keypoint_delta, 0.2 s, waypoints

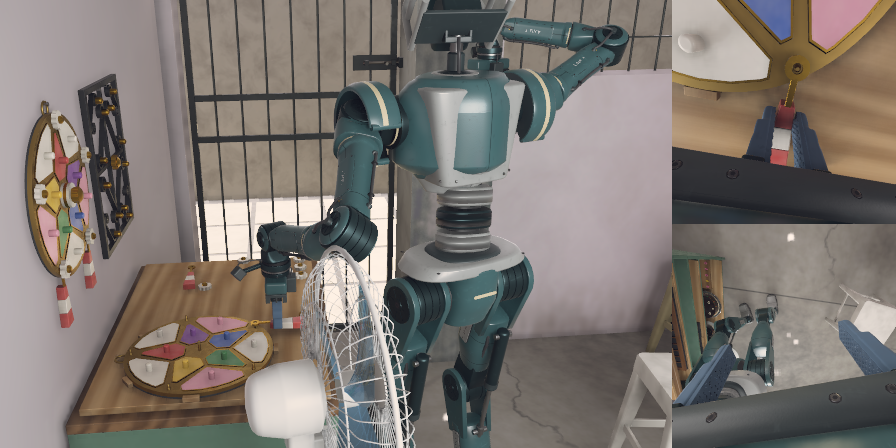R 415 298 1780, 0 100 0, 89 0 45, 110. L -143 709 1295, -1 100 2, -8 -2 100, 19. Base. Camera 753, 0 34 94, 100 1 0

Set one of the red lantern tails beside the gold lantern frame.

R500500500 L501503500501500480498499519 B500500500
